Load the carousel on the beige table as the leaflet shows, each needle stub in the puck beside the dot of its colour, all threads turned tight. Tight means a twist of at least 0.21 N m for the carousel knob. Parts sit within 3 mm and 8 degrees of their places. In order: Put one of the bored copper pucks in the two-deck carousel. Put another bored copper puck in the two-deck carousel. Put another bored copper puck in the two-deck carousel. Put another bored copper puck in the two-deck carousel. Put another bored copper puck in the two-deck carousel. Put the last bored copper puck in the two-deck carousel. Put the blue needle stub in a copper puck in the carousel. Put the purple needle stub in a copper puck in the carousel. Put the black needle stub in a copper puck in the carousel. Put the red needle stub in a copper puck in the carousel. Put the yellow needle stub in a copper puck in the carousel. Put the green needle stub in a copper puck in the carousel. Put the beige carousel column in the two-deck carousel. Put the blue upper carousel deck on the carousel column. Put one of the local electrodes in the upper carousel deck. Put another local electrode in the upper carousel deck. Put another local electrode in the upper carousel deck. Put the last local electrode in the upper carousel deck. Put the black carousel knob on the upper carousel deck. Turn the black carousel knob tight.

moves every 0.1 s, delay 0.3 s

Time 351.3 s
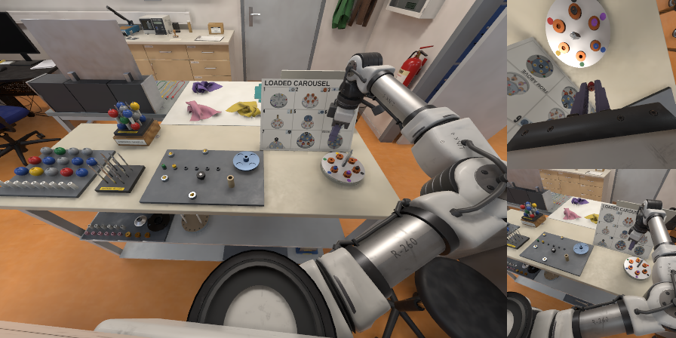C549 R578600370499600500462500408013e582556281

R542532502
R532542501
R519544501
R509539501
R503528501
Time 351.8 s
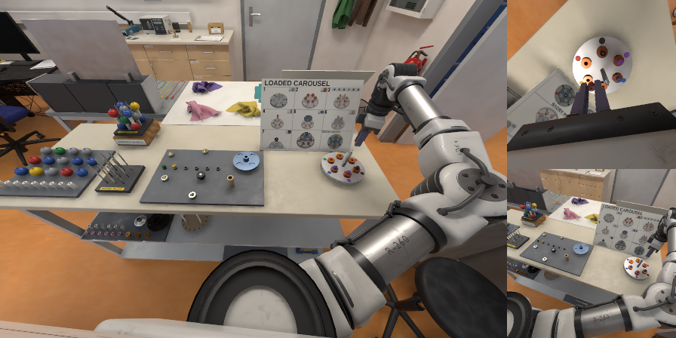C549 R602611371499600500462500408013e583563283

R501518500
R500508500
hold
hold
R500503500
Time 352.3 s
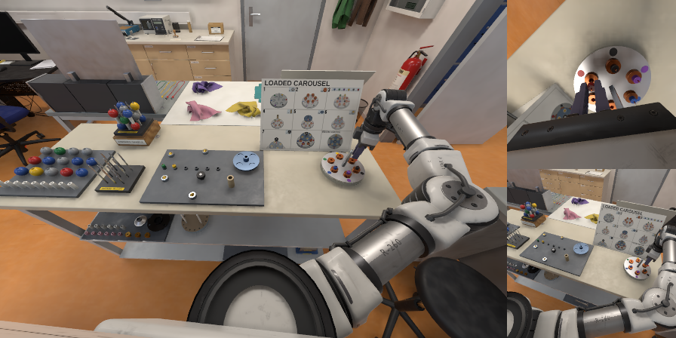C549 R604624371500600501461501408013e584570283

R500506500
R500508500
R500507500
R500506500
R500505500
hold
